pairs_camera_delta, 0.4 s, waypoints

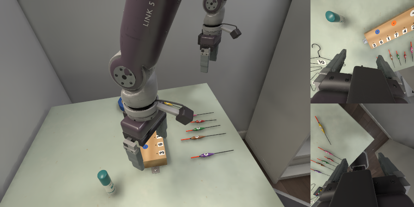R 219 -164 717, 11 76 64, 53 -59 61, 94. L -11 108 434, 11 76 64, 53 -59 61, 94. Camera 496, -11 -76 -64

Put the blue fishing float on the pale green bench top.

R: position x=+0 y=+1 z=+1 | L: position x=+0 y=-5 z=+13 rotation rx=+1.0 ry=-3.3 rz=+1.4 grip=-40
